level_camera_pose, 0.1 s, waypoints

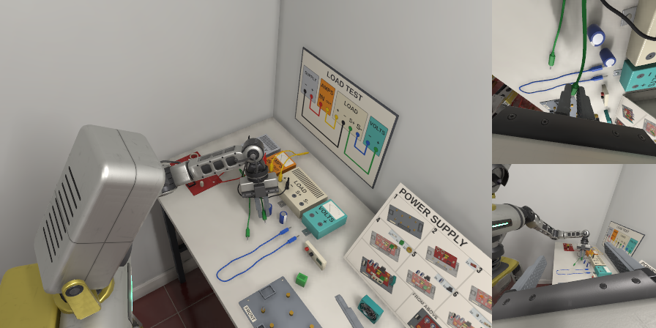R 114 691 291, -37 7 93, 84 -40 36, 110. L 57 1011 767, 16 91 -39, 99 -14 10, 12. Base. Camera 1961, 0 72 69, 100 0 0
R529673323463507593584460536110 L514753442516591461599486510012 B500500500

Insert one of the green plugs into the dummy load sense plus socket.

R528672322 L519738446528595488592470475000
